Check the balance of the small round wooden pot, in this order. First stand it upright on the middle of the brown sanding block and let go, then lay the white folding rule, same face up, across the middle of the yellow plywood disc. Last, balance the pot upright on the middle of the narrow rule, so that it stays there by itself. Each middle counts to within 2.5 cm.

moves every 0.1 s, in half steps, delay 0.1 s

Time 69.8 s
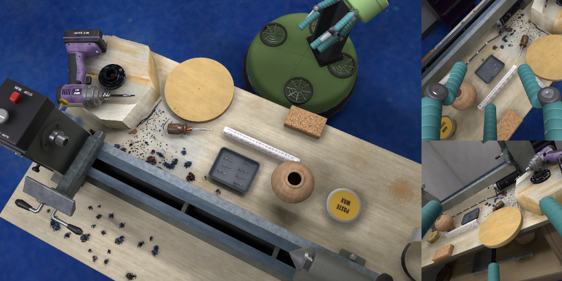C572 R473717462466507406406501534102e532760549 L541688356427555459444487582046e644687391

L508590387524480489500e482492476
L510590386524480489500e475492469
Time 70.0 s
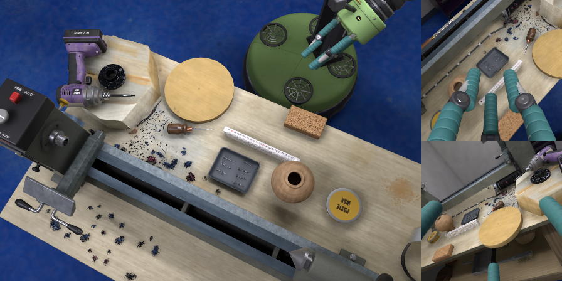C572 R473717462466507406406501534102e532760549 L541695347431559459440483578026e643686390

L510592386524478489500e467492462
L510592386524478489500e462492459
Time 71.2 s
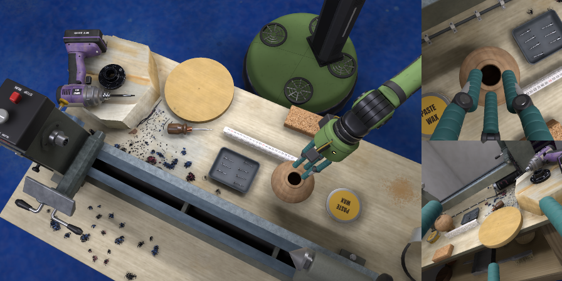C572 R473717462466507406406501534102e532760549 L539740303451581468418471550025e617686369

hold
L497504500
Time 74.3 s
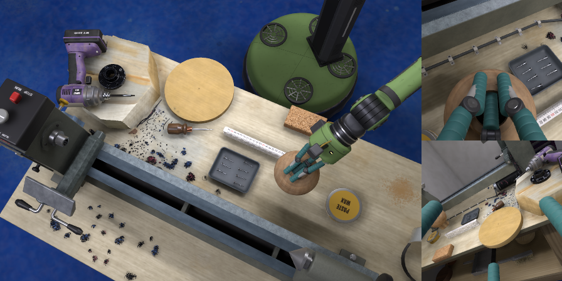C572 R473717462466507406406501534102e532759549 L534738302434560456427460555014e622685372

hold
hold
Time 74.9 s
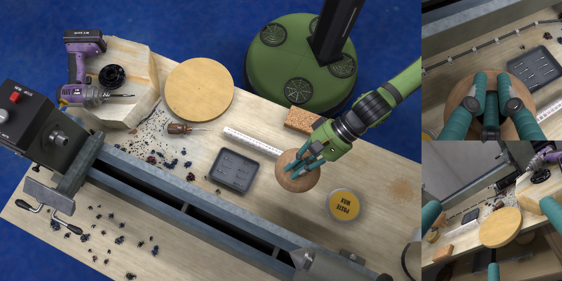C572 R473717461466507406406501534102e532759549 L535738307432560458429460558014e624685373

L529500616500538500500
L531500629500548500500
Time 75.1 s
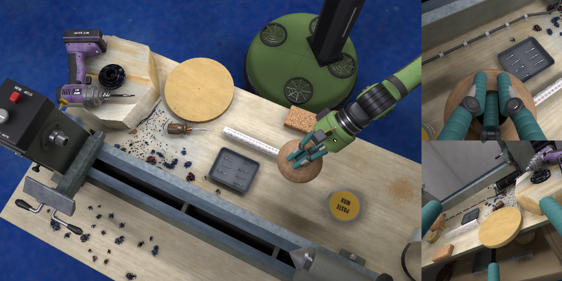C572 R473717462466507406406501534102e532759549 L537738316428560465435460565014e630685377

L532502633500552500500e569542563
L530502635500554503500e563552565
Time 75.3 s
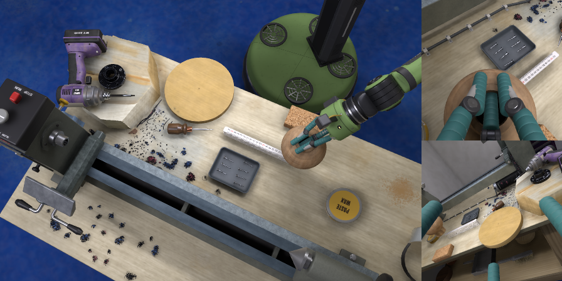C572 R473717462466507406406501534102e532759549 L540738326424560475445461573014e635687382

L529504633500552503500e554552562
L528510624501544502500
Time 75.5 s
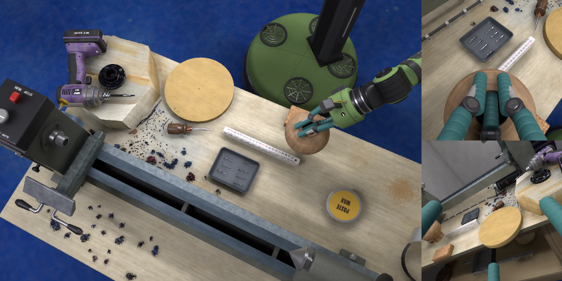C572 R473717462466507406406501534102e532760549 L542739334422560483453460579014e640691387

L524522609501532502500
L518532578
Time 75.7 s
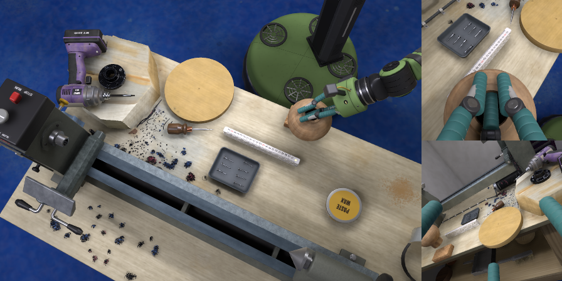C572 R473717462466507406406501534102e532760549 L544740343420560491461460583014e643693391

L510538547
L504534519
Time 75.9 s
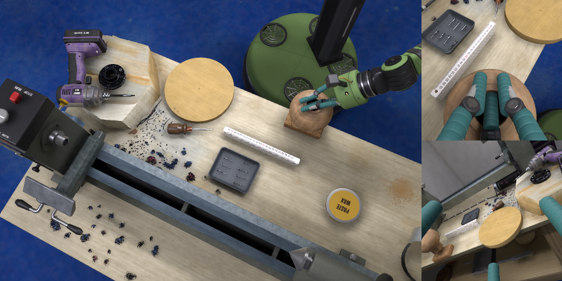C572 R473717462466507406406501534102e532760549 L545743348420559494464460584014e645695394

L502526506
L501516502
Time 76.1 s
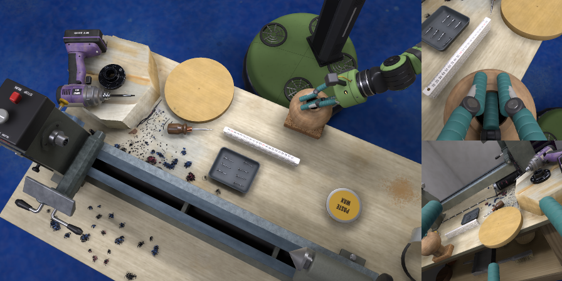C572 R473717462466507406406501534102e532760549 L545745349420559494464460584014e645696394

hold
L501502502
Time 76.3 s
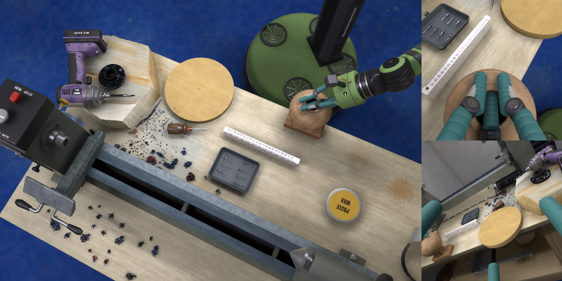C572 R473717462466507406406501534102e532760549 L545746349419559494465460584014e645696394

hold
hold
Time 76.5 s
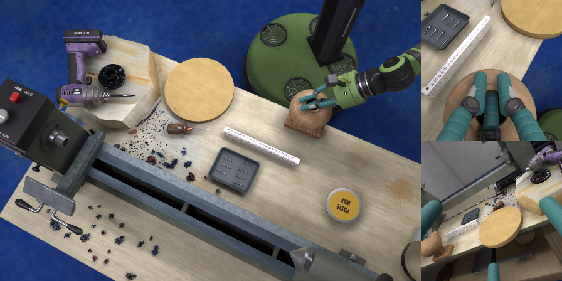C572 R473717462466507406406501534102e532760549 L545746349419559494465460584014e645696394

L500502500502500499510
L500500500500500497505
hold
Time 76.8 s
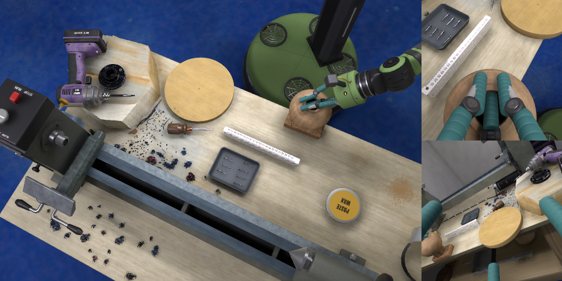C572 R473717462466507406406501534102e532760549 L545746349419559494465460584019e645695394

hold
L500502500500500490500
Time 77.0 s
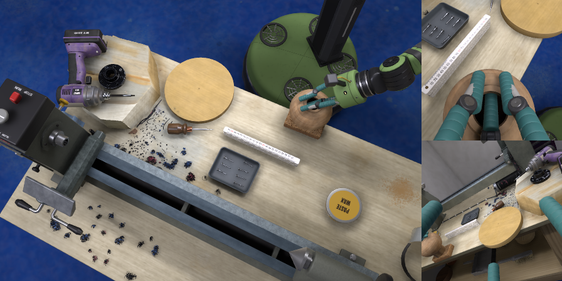C572 R473717462466507406406501534102e532760549 L545746349420560494464460584018e645695393

L501500502502500479507
L504496502503500470500e483442470
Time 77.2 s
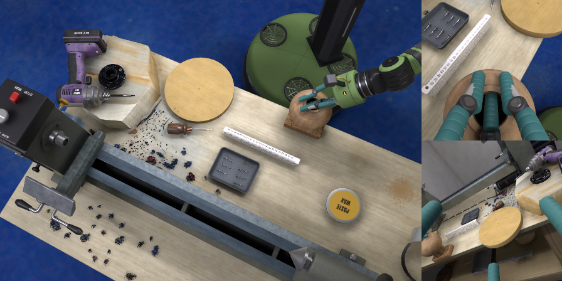C572 R473717462466507406406501534102e532760549 L545746349423563494462461584022e644692392

L507490502503500468500
L513478500503500470500
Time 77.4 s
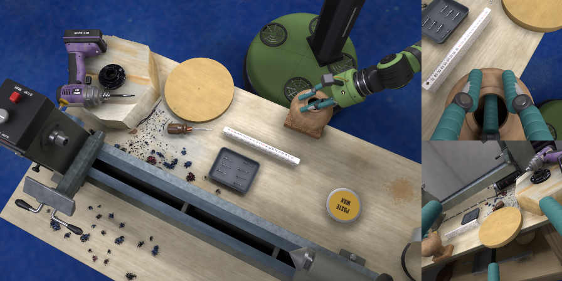C572 R473717462466507406406501534102e532760549 L546746349429570495459464584025e643687390

L520468500501500474500
L527458503500500480500
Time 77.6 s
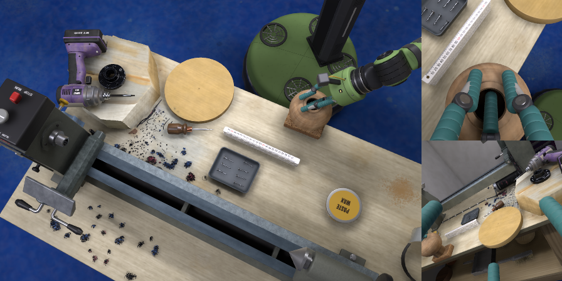C572 R473717462466507406406501534102e532760549 L547744349433574496457466584025e642684389

L527452503501502484500
L513448490499506488500
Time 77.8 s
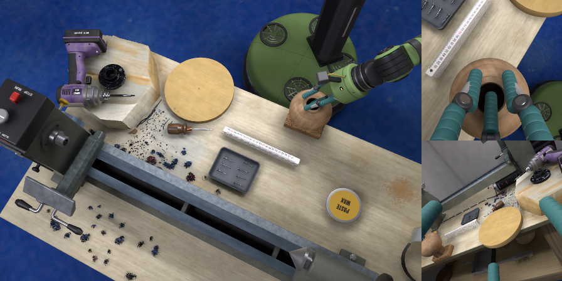C572 R473717462466507406406501534102e532760549 L549740350438578496455469584025e642681390

L490450477495514494500
L471468467492526496500
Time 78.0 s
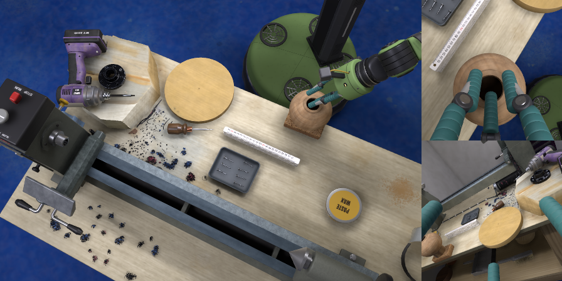C572 R473717462466507406406501534102e532760549 L550735349440580496456471585025e642680389

L455492463489536498521
L448510464488542497500
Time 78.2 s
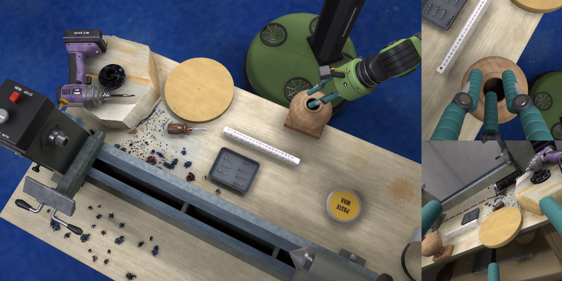C572 R473717462466507406406501534102e532760549 L548734347440580499461473588026e638681385

L447520465485544496500
L446522468485546496500
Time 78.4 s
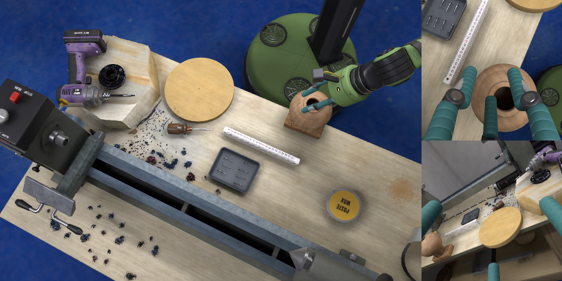C572 R473717462466507406406501534102e532760549 L543735343441581504475477594046e633682380

L447524469483546498500
L449524468483546498500
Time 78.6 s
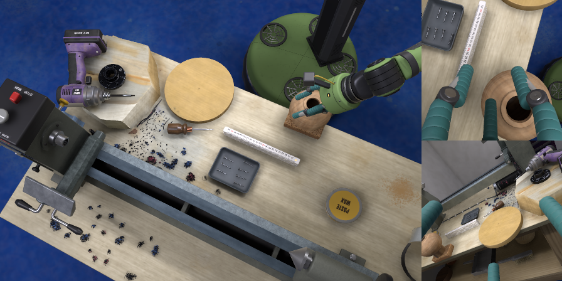C572 R473717462466507406406501534102e532760549 L539737341442582507484480597046e628684376

L449526468483546498500
L451526467483546498500
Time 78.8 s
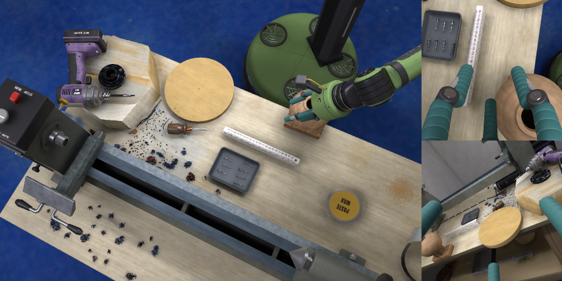C572 R473717462466507406406501534102e532760549 L535739338444582511496485599046e622685372

L450528470485546496500
L452530469485546496500
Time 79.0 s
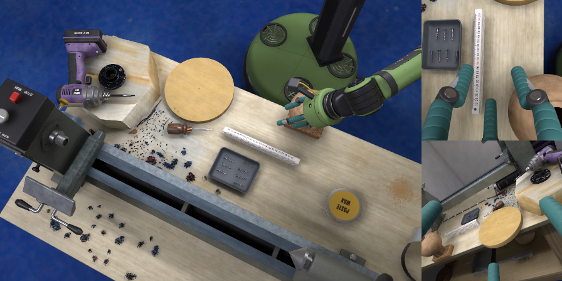C572 R473717462466507406406501534102e532760549 L530741335447583515512490599046e616686369

L453536470485546496500
L453544470485544496500
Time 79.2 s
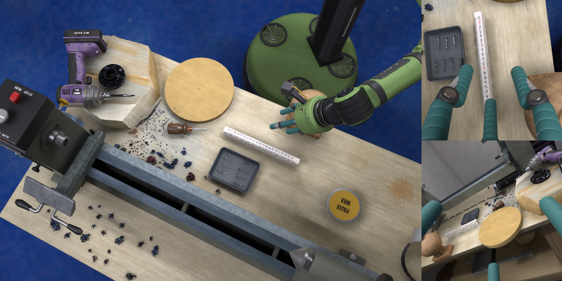C572 R473717462466507406406501534102e532760549 L527743333449584518522493597046e609687366

L454552472486542498500
L462562476489532498500
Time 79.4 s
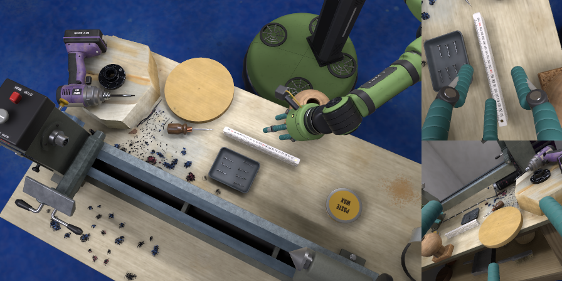C572 R473717462466507406406501534102e532760549 L524746331452586520533496594046e602688363

L472566483492520499500
L487552490
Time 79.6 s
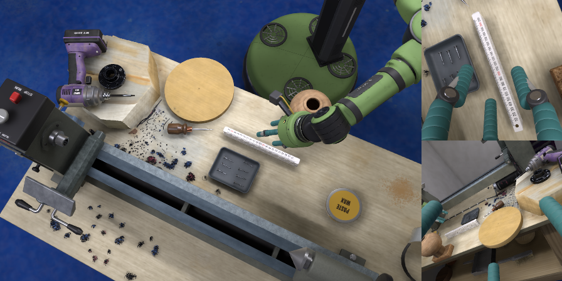C572 R473717462466507406406501534102e532760549 L520753329455586523543499590046e596689362

hold
L500510497
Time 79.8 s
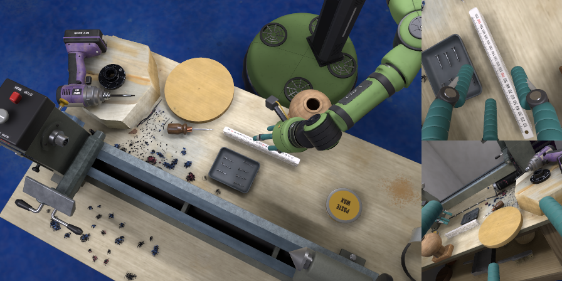C572 R473717462466507406406501534102e532760549 L519756328456587522544500590046e595690362

hold
hold
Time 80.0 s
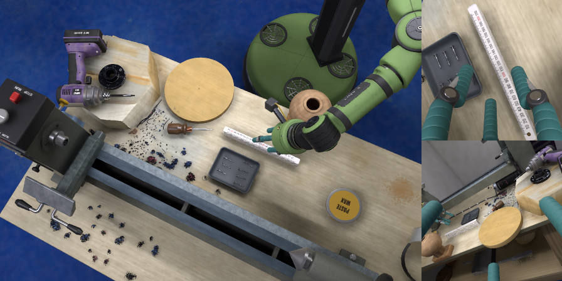C572 R473717462466507406406501534102e532760549 L520756328455587522544500590046e594690362

hold
L494524499
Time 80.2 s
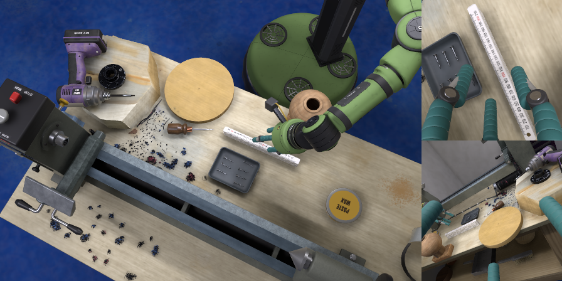C572 R473717462466507406406501534102e532760549 L519757328455587522544500590046e595690362

L491548502
L487572502
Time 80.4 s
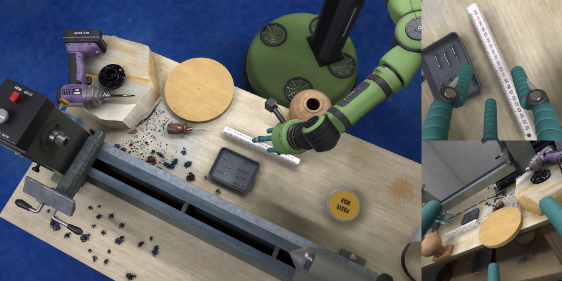C572 R473717462466507406406501534102e532760549 L519759328455587522544500590046e593691362

L487580502
L490578503
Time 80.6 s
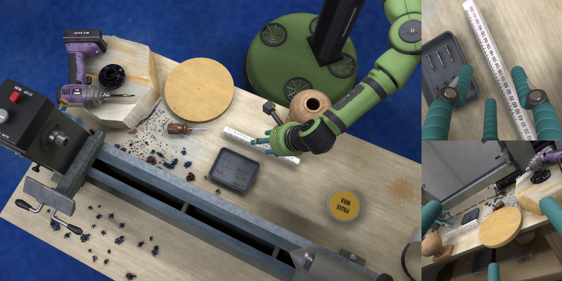C572 R473717462466507406406501534102e532760549 L518765329455587522544500590046e591693362

L492568503e469520498
L495550504e477512500
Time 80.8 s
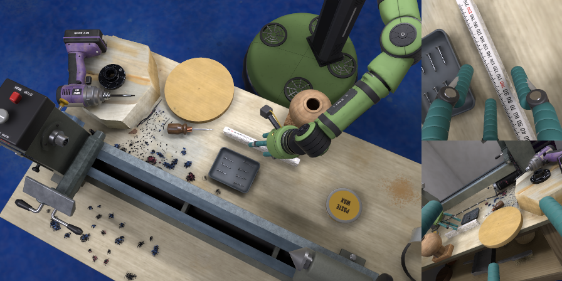C572 R473717462466507406406501534102e532760549 L517773329456587522544500590046e588695362

L497534502
hold
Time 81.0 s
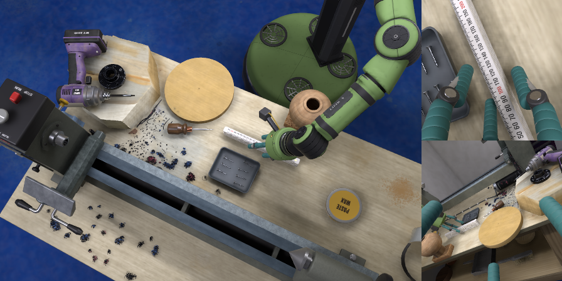C572 R473717462466507406406501534102e532760549 L517775329455587522544500590046e586695362

L498508501
hold
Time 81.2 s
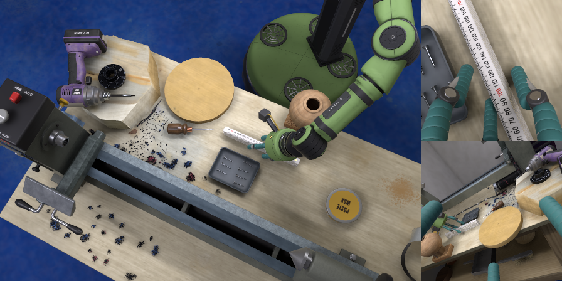C572 R473717462466507406406501534102e532760549 L517776329455587522544500590046e586696362

L500502500500500500460
L500502500500500500460
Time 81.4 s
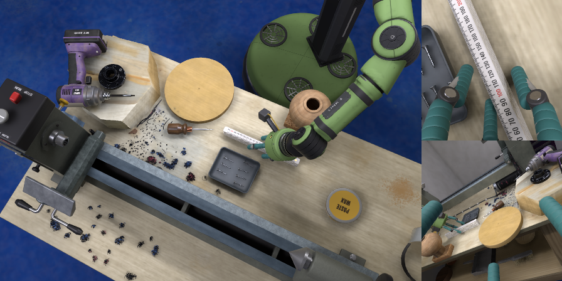C572 R473717462466507406406501534102e532760549 L517776329455587522544500590038e586696362

L500500500500500500460
L500500500500500500472
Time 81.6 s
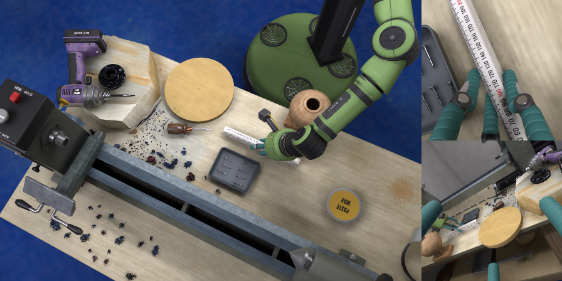C572 R473717462466507406406501534102e532760549 L517776329455587522544500590026e586696362

L500496500
L500478500
L500456500
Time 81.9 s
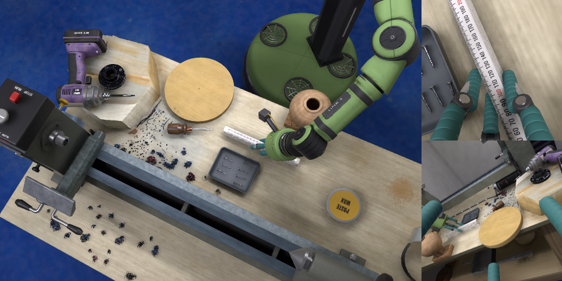C572 R473717462466507406406501534102e532760549 L517776329455587522544500590026e586695362

L500430500
L500420500
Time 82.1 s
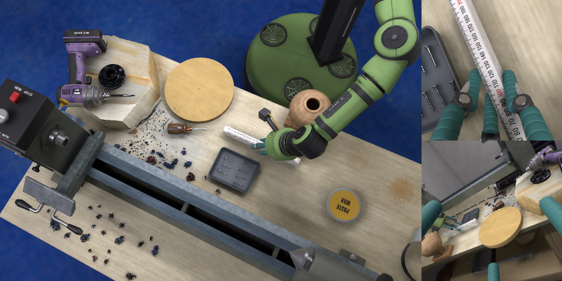C572 R473717462466507406406501534102e532760549 L517771329455587522544500590026e588694362

L501436502
hold
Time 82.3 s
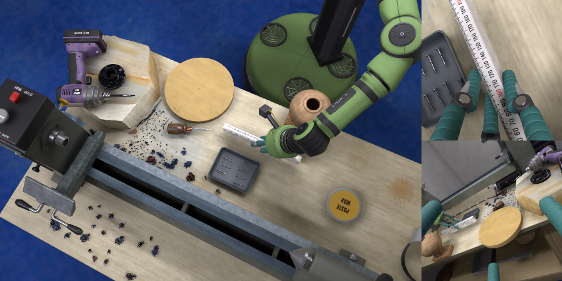C572 R473717462466507406406501534102e532760549 L517766329455587522544500590026e591692362

hold
hold
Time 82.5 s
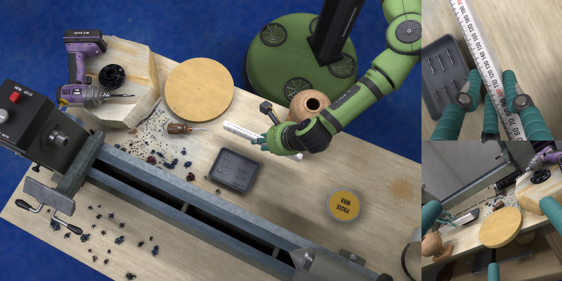C572 R473717462466507406406501534102e532760549 L517763329455587522544500590026e591691362

hold
hold
